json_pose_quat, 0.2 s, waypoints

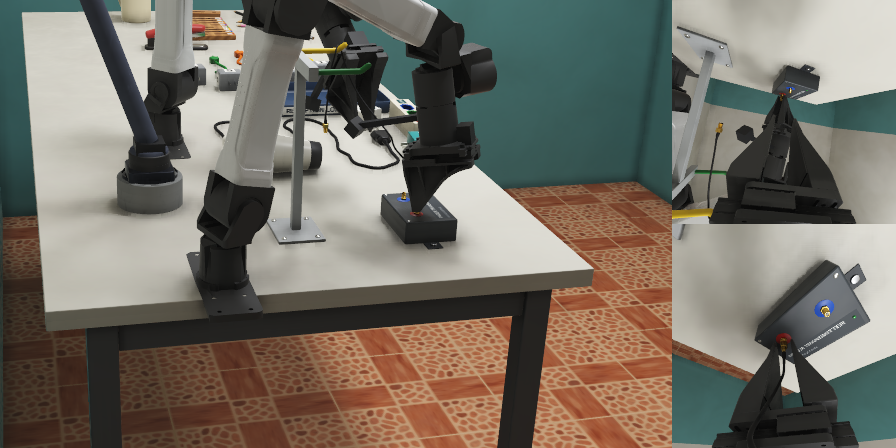R 366 -195 54, 15 -13 -98, 55 83 -3, 18. L 328 -26 120, 16 -79 -59, 98 21 -1, 23. Camera -180 -1631 634, 26 89 -38, 96 -27 4
{"right": {"position": [0.366, -0.195, 0.054], "rotation": [0.092, 0.287, 0.953, -0.041], "gripper": 0.018}, "left": {"position": [0.328, -0.026, 0.120], "rotation": [0.352, 0.560, 0.693, -0.288], "gripper": 0.023}}

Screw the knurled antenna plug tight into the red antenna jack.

{"right": {"position": [0.365, -0.194, 0.052], "rotation": [0.094, 0.140, 0.985, -0.024], "gripper": 0.019}, "left": {"position": [0.328, -0.026, 0.121], "rotation": [0.356, 0.558, 0.692, -0.288]}}
